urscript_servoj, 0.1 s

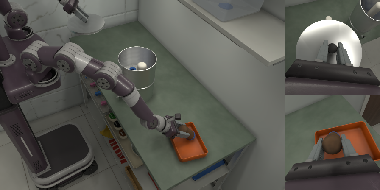R joints 52 76 16 54 122 31 34, 538 -637 78, 78 -28 -56, -34 -94 0, 48. L joints 3 -19 33 130 -90 -24 -119, 396 115 344, 56 -37 -74, -56 -83 0, 27. Torso joints 770. Base. Camera -35 -1073 1051, 40 55 -73, 84 -55 4
servoj([0.9016, 1.3254, 0.2833, 0.9460, 2.1332, 0.5399, 0.6012]) # right
rq_move(124) # right
servoj([0.0526, -0.3251, 0.5777, 2.2608, -1.5653, -0.4147, -2.0834]) # left
rq_move(182) # left
set_torso([0.770])
set_base([0.000, 0.000, 0.0000])

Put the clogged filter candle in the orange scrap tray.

servoj([0.9082, 1.3253, 0.2706, 0.9765, 2.0682, 0.5016, 0.6519]) # right
rq_move(129) # right
servoj([0.0463, -0.3231, 0.5754, 2.2594, -1.5645, -0.4105, -2.0791]) # left
rq_move(254) # left
set_base([0.000, 0.000, 0.0001])
